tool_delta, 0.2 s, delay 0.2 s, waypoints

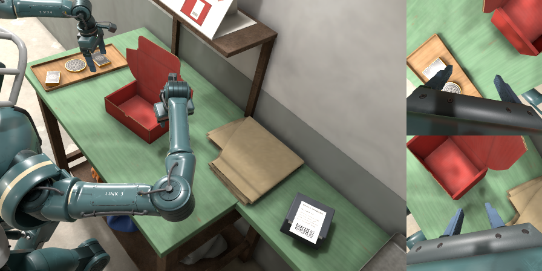R -11 835 841, -5 91 41, 93 -11 35, 50. L -303 860 1162, 14 99 6, -17 8 -98, 95. Base. Camera 1780, 8 72 68, 99 -11 0

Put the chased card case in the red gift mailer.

R491502492505501484500 L452453498489491552500 B500500500
